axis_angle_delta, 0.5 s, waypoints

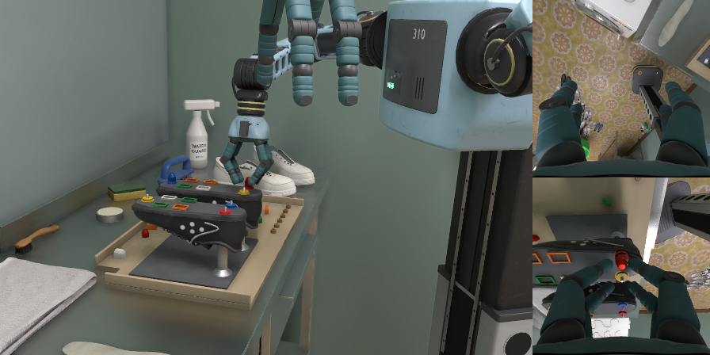R 348 -239 1081, 8 15 -99, -89 46 0, 20, tips 18 -18 131, 19 18 131, -19 17 131, -19 -18 131. L 430 388 1362, 0 0 -100, 0 -100 0, 112, tips 19 66 131, 19 -66 131, -19 -66 131, -19 66 131. Base. Camera 574 853 1413, -23 -93 -28, -97 23 3

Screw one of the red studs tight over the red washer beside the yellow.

right position: -1.8 -0.1 0.0; rotation: 0.00 0.00 1.00 64.5; gripper: 1.9; thumb: 0.0 0.1 -0.1; index: 0.0 0.0 0.0; middle: 0.0 0.0 0.0; ring: 0.0 0.0 0.0
left position: 0.0 0.0 0.0
base: 0.0 0.0 0.0
